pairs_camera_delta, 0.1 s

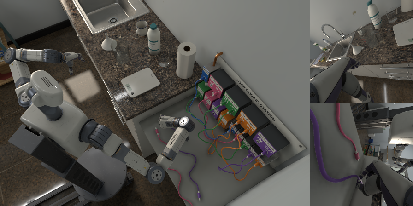R 59 107 1477, -13 -28 95, -96 27 -5, 2, tips 15 34 124, 16 60 126, 7 44 71, -10 40 62, -21 39 56. L -481 -225 1425, 4 50 87, -46 78 -43, 96, tips 15 12 123, 21 -106 124, 4 -106 125, -13 -107 122, -28 -104 102. Base. Camera 1375, -4 -50 -87

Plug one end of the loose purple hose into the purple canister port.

R: position x=+12 y=-13 z=-3 rotation rx=-2.2 ry=+12.6 rz=+7.2 grip=-2 thumb thumb_x=+2 thumb_y=+20 thumb_z=-8 index index_x=+4 index_y=-18 index_z=-7 middle middle_x=+0 middle_y=+0 middle_z=-3 ring ring_x=+0 ring_y=+0 ring_z=-3 little little_x=+0 little_y=+0 little_z=-1 | L: position x=+0 y=+0 z=+0 | base forward=+0 left=+0 turn_left=+0.0
